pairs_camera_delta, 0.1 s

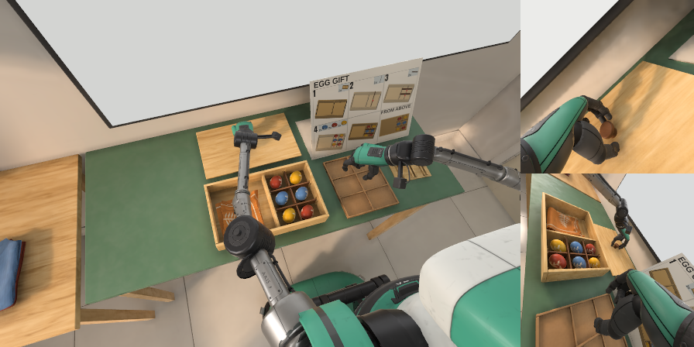R 307 -2 868, -1 45 89, -88 -42 21, 32, tips 15 14 124, 15 80 126, 6 43 74, -10 40 66, -21 39 59. L -48 -126 1052, -2 38 92, 12 92 -38, 42, tips 15 -18 124, 24 -75 125, 7 -75 125, -10 -40 66, -21 -39 60. Base. Camera 909, 1 -46 -89

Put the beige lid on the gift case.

R: position x=+0 y=+0 z=+0 grip=+1 thumb thumb_x=+0 thumb_y=+0 thumb_z=+0 index index_x=+0 index_y=+0 index_z=+0 middle middle_x=+0 middle_y=+0 middle_z=+0 ring ring_x=+0 ring_y=+0 ring_z=+0 little little_x=+0 little_y=+0 little_z=+0 | L: position x=+0 y=+0 z=+1 rotation rx=+0.1 ry=-0.1 rz=+0.0 grip=-1 thumb thumb_x=+0 thumb_y=-2 thumb_z=+0 index index_x=+0 index_y=+1 index_z=+0 middle middle_x=+0 middle_y=+1 middle_z=+0 ring ring_x=+0 ring_y=+0 ring_z=+0 little little_x=+0 little_y=+0 little_z=+0 | base forward=+0 left=+0 turn_left=+0.0
